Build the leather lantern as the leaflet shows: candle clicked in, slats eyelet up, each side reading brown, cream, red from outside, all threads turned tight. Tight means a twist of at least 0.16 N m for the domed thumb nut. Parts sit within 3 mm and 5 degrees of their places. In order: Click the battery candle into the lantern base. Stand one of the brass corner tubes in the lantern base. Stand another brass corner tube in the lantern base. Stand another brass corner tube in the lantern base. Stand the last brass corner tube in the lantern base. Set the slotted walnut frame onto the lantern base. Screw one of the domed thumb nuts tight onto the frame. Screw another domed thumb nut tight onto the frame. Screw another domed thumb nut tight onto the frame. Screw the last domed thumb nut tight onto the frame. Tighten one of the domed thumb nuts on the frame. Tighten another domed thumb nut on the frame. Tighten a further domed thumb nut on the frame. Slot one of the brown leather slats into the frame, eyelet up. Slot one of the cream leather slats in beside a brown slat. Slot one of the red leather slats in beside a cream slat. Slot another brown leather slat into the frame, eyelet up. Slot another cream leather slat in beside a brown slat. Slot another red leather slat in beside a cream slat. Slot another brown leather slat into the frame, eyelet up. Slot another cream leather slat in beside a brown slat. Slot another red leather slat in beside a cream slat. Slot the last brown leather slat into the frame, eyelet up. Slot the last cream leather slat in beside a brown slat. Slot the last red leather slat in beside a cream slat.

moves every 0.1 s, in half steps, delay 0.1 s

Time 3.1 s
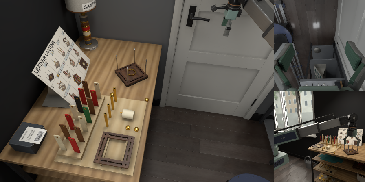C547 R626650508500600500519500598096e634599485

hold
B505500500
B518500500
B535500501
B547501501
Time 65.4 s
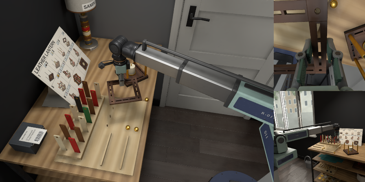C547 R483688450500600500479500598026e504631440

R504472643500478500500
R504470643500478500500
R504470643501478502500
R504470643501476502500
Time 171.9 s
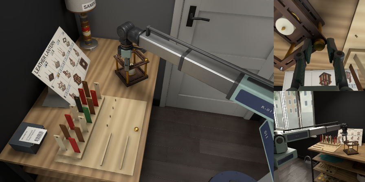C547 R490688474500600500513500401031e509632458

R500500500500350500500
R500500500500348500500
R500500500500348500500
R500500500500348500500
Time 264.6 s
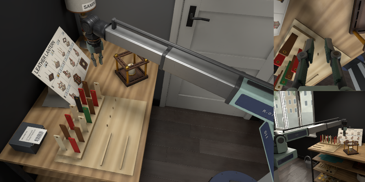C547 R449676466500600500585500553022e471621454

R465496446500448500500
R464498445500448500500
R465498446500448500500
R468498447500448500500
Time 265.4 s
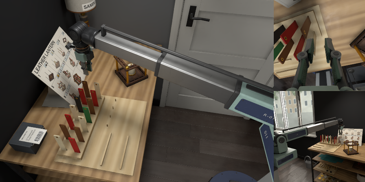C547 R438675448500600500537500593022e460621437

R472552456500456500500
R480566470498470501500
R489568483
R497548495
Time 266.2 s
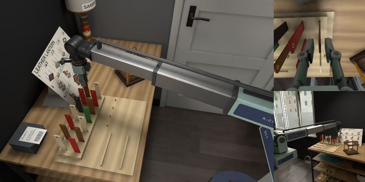C547 R434688442500600500518500598022e457632432

hold
hold
R500500500500500500478
hold
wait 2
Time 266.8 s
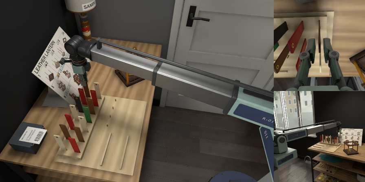C547 R434688442500600500518500598006e457631432

hold
hold
R500476500
R504448502
R518414510500494500500
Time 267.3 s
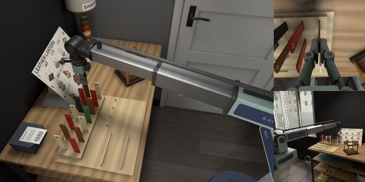C547 R434687442500600500518500598003e457631432

R539394523500488500500
R567394540500478500500
R590406554500470500500
R608424564500464500500
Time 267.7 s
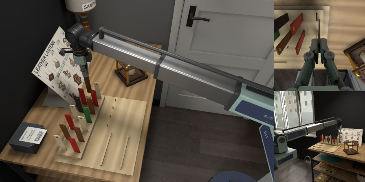C547 R441670446500600500510500599003e465614436

R618436569500460500500
R622444571500458500500
R623448573500458500500
R623448573500458500500
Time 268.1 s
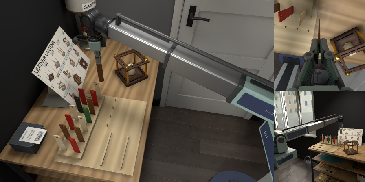C547 R459660457499600500488500599003e483606446

R623450573501458497500
R623450573502458499500
R623452573502458499500
R619464570500458500500
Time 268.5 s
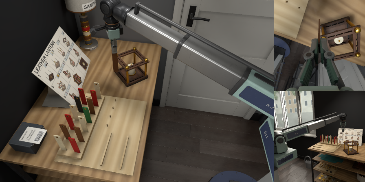C547 R477652467500600500468500595003e497600453

R611482564500462500500
R579512544499472498500
R544536524
R514538507
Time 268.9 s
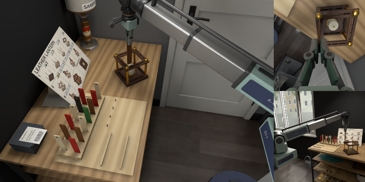C547 R495648477499600500449500586003e514597462

R502524503
hold
hold
R500502500
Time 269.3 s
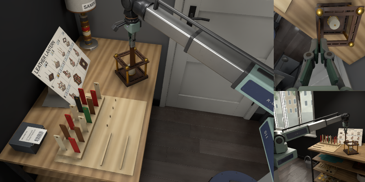C547 R497653478500600500447501585003e515601463

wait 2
R498502501
R497506502
R497514502
R498524501
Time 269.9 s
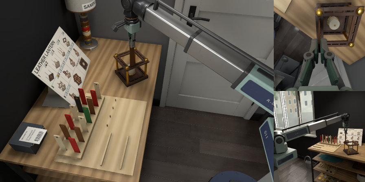C547 R496654479500600500447501585003e515602463

R500522500
hold
hold
hold
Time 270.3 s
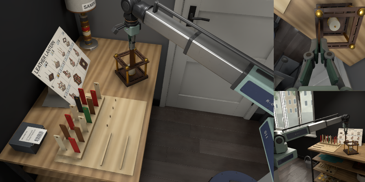C547 R496657479500600500447501585003e515605463

hold
R500524500
R500552500
R500592500
R500616500
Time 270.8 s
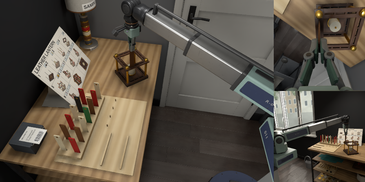C547 R496661479500600500447501585003e515607463

R500626500
R500618500
R500594500
R500568500
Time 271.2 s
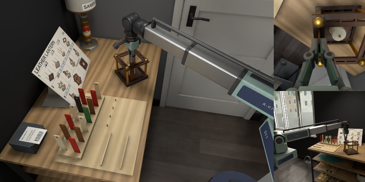C547 R496683479500600499447501585003e515627463

R500540500
hold
hold
hold
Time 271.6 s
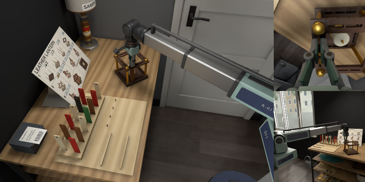C547 R496687479500600500447500585003e515631463

R500504500500500500516
hold
hold
hold
R500500500
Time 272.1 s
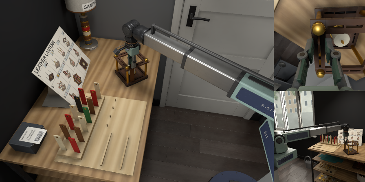C547 R496688479500600500447501585022e515632462

hold
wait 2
R500476500
R496454498500502500500
R474434479500512500500
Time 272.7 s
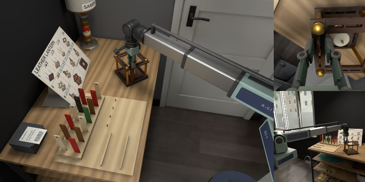C547 R496686479500600500447500585022e515631462

R450430456500524500500
R423446433500536500500
R406466418500544500500
R397484411500548500500
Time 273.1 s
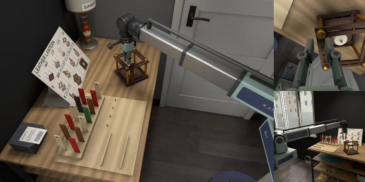C547 R488676472500600500458500591022e509622458

R393496408500548500500
R391500406500550500500
R393500408500550500500
R393502408500550500500
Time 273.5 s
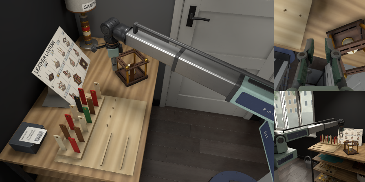C547 R469675455500600500488500599022e490620442

R394510409500548500500
R406534418500544500500
R423556433500536500500
R451568458500524500500
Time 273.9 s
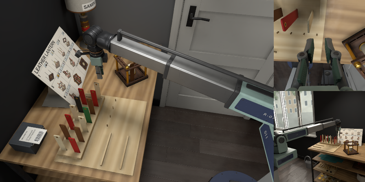C547 R454678443501600500511500599022e478622433

R474566479
R491546494
R499524498
hold
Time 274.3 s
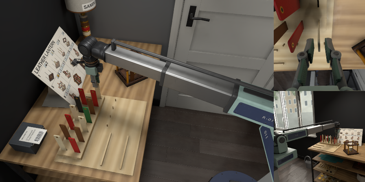C547 R450687439501600500518500598022e472631428

hold
hold
R500500500499500503478
hold
R500500500500500500500
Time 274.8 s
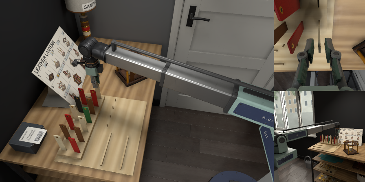C547 R450688439500600500518500598021e472632428

hold
hold
R500500500500500500500
hold
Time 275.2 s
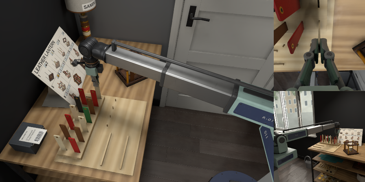C547 R450688439500600500518500598003e472632428

hold
R500476500
R501448502
R511412510500494500500
R527392523500488500500
R552388543500480500500
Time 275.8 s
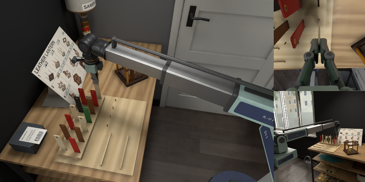C547 R450681440500600500518500598003e473626429

R572398560500472500500
R590414573500466500500
R600428581500460500500
R606440586500458500500
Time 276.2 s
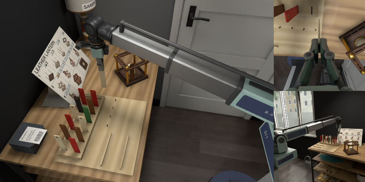C547 R460664448500600500504500600003e482611436

R608448590500456500500
R608454590500456500500
R611454590502456499500
R611454590502456499500
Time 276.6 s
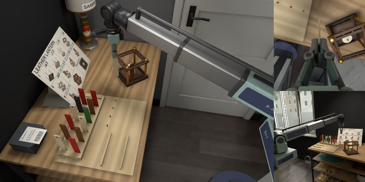C547 R477655462499600500480500598003e498603448

R611458590502456499500
R606472586500458500500
R596490578499462498500
R569520555499474498500
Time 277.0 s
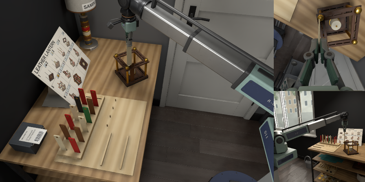C547 R495648476499600500457500590003e514597460

R537540531
R512538511502494499500
hold
R500508500
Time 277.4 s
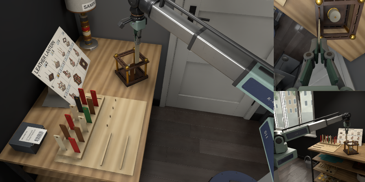C547 R504653483500600500447500585003e521601466

hold
hold
R500500500
hold
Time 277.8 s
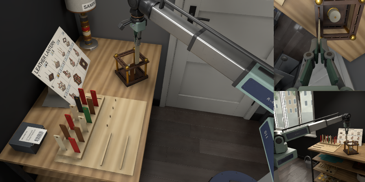C547 R504654483500600500447500585003e521602466

hold
R500502500
R498504501
R498510501
R498518501
R499538498
R499562498
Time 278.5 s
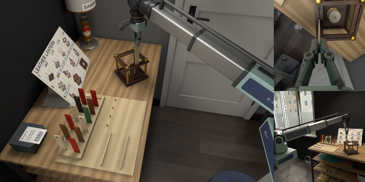C547 R503655483500600500447500585003e521603466

R500596500
R500620500
R500630500
R500622500
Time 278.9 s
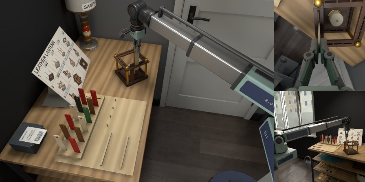C547 R503668483500600500447500585003e521614466

R500596500
R500570500
R500542500
hold
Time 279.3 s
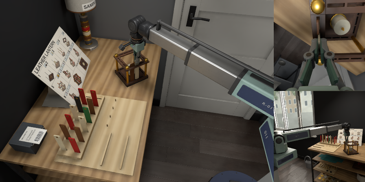C547 R503686483500600500447500585003e522631466

hold
hold
R500504500500500500516
hold
hold
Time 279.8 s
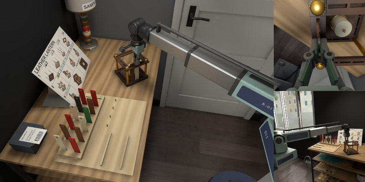C547 R503687483500600500447500585003e522631466

hold
hold
hold
hold
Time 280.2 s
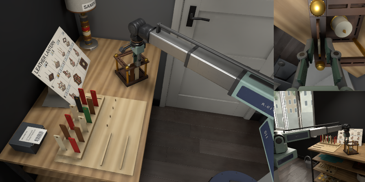C547 R503688483500600500447500585022e522632466

hold
hold
R500474500
R495450496500502500500
R473430472500510500500
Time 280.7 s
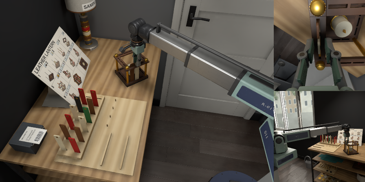C547 R503686483500600500447500585022e522629466

R447430444500520500500
R420450416500530500500
R404470400500536500500
R397486393498540501500
